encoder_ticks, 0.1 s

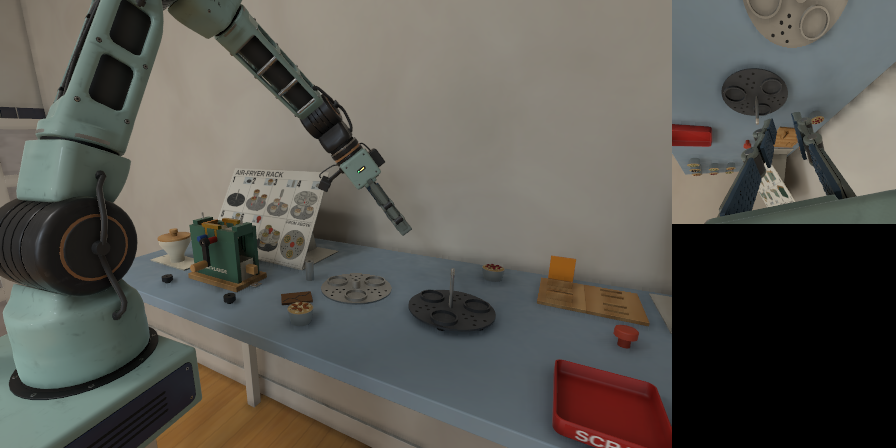R joints -5 20 -19 107 -37 34 76, 559 -225 184, 30 -51 -81, 86 51 0, 27. Torso joints 348. Base. Camera -164 -445 373, 86 45 -25, 46 -89 -2
1992,2280,1836,3267,1623,2435,2911,27,348,0,0,2048

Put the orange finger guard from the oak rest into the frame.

1991,2280,1835,3266,1622,2436,2913,27,348,12,-36,2048
